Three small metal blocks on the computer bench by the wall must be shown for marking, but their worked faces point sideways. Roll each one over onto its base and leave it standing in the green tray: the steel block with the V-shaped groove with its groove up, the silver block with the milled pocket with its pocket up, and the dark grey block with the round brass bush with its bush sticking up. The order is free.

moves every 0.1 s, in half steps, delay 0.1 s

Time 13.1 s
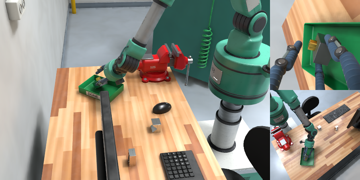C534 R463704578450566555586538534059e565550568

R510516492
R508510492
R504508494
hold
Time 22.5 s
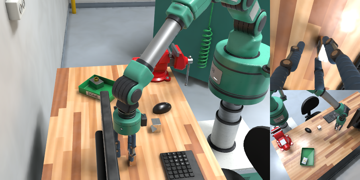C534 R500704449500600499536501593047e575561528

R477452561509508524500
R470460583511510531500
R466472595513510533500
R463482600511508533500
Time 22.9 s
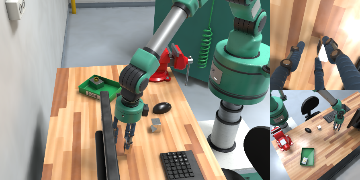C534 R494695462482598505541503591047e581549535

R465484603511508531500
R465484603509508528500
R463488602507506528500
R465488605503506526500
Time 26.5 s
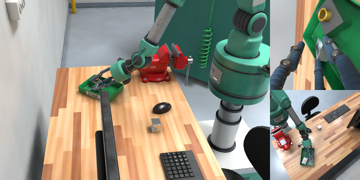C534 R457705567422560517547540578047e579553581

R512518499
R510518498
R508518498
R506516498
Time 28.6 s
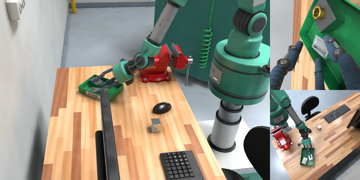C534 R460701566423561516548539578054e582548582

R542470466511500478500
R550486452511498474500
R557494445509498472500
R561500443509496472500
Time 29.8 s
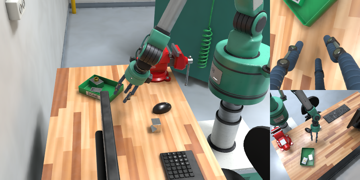C534 R496696531466591525551495586054e585530559

R557506427496498454500
R555506428492498452500
R553508430490498450500
R553506432486498447500
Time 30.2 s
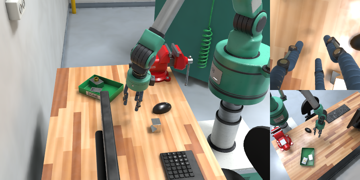C534 R508697516496597523546481587054e580535553

R549506432484498447500
R545506438482498447500
R541508444480498449500
R532510459482498457500
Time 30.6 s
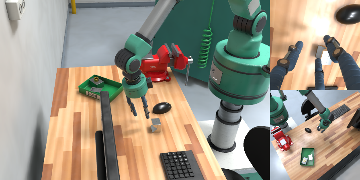C534 R519699502532594514535475590054e570546549

R521510477487498471500
R508506490493500486500
R502502498
hold
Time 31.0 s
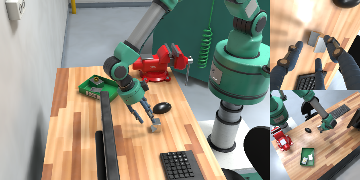C534 R522700498547588508530476592054e565551548

hold
R502506500500500500513
R504510500
R508516500
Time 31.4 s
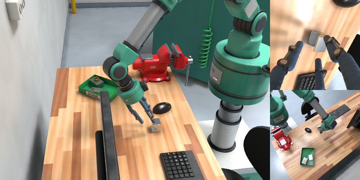C534 R523701498548588507530476592054e565552548

R508520500500500498500
R510526500
R510528500
R512526501
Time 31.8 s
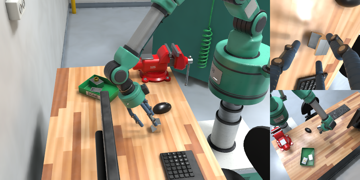C534 R525706498549587508530475592067e564555547

R510522500
R506516502
R504510502
hold
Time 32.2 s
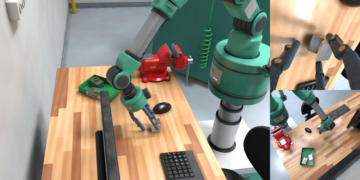C534 R526710498549587508530475592067e564556546

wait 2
R500500500500500500460
R500500500500500500460
R500498500500500500460
hold
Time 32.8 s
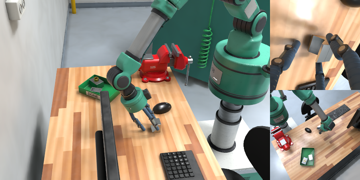C534 R526711498548587508530475592067e564556546

hold
R500500500500500500460
R500500500500500500490
R500500500500500500490
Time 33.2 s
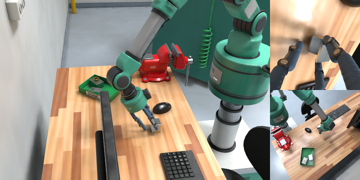C534 R526711498549587508530475592053e564556546

R500500500500500500490
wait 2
R500486500
R498470504502502504500
R489450516509508514500
R481442529517514527500
R472450543522518535500
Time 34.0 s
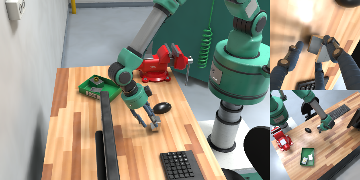C534 R525704500542590509536474590053e570547549

R466462552524522539500
R459470558524524541500
R459474562524524541500
R459476566522522541500
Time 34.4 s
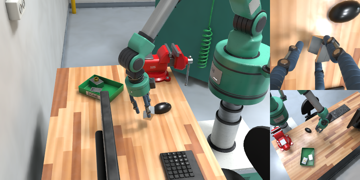C534 R517697512515597520558475578053e579535553

R455480568518522541500
R453480572516522541500
R453482574516520541500
R451484574514520541500
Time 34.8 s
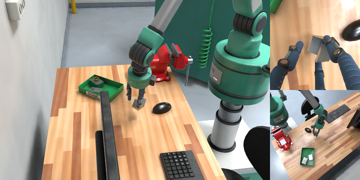C534 R507694527490594531576487564053e584530558

R450484576512518541500
R450488578512516539500
R450488578512514539500
R448490578514512539500
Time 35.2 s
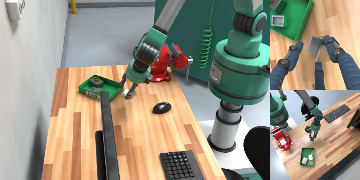C534 R496692543468585541584506553053e584530561

R448492580514510539500
R448494578512506539500
R448496578512504541500
R448498578512500543500e472536509
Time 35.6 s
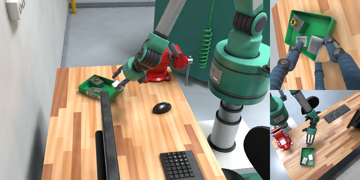C534 R484691560449570550583526549053e581535563

R451502570512498541500e466536506
R466504550509496530500e472534505
R481506529505496520500
R491504512
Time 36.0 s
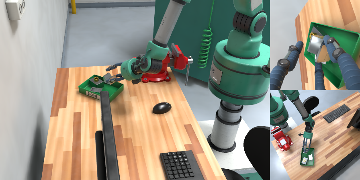C534 R475693573433552553574542553053e575542565

R496498504502498504500
hold
hold
R498514500
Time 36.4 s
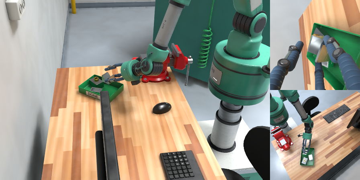C534 R474693574431549552572544554053e575542565

R496532500
R494546502
R496548502
R498544502
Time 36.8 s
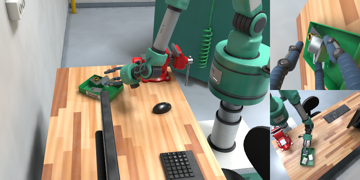C534 R473701574431549553572544554053e570550562

R498534502
R500522502
R500512502
R500504500502500500500
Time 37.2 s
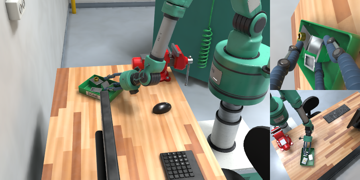C534 R473708575431549553572544554053e567554561

hold
hold
hold
R500502502500500498510
R500502502500500498506
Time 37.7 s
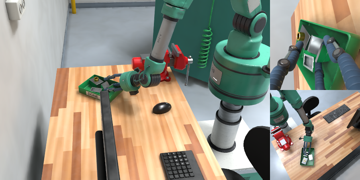C534 R473708574430549553572544554053e567555561

hold
hold
hold
hold
hold
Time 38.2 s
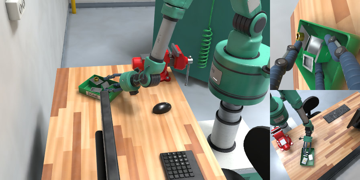C534 R473709575431549553572543554059e567555561

hold
R500482500
R500462500
R502440498
R506428496
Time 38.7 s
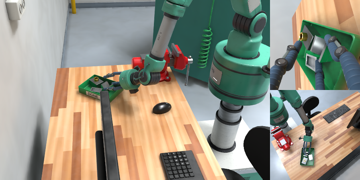C534 R473703575431549553572543554059e570549563

R515416489500500500500
R525410481
R535416472
R544430468
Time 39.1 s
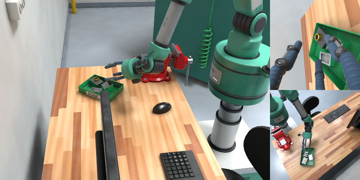C534 R477685572430549552571544555059e582535566

R537450472
R525468479
R512486491
hold
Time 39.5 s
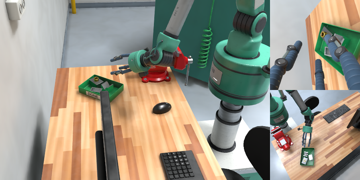C534 R484676566430549552572544555059e589530566

hold
hold
hold
hold
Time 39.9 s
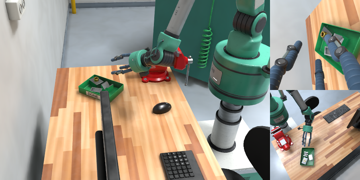C534 R484675566431549553572543554059e589530565

hold
hold
hold
hold
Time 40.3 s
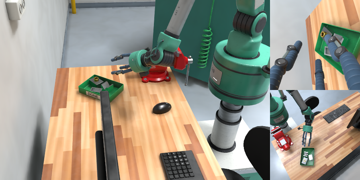C534 R484676566431549553572543554059e589530565

hold
hold
hold
hold
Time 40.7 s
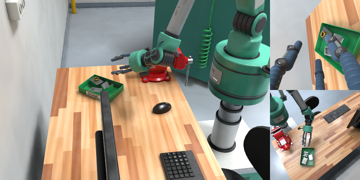C534 R484676566431549553572543554059e589530565

done
